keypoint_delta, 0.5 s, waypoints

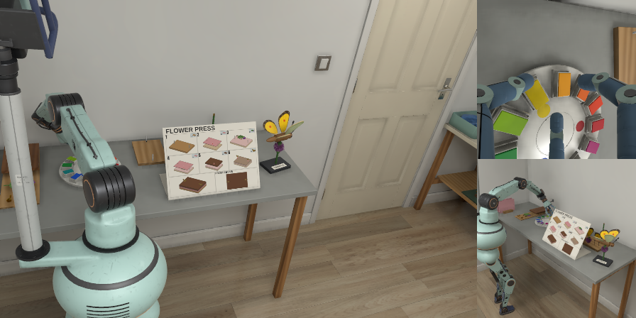R -581 1041 1613, 40 80 44, 91 -30 -29, 59, tips 0 -38 146, 32 18 146, -32 19 146. Base. Camera 1113, 7 54 84, 99 -12 0

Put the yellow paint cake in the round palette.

R493411436444498506458494567i501500501m500501500 B500500500
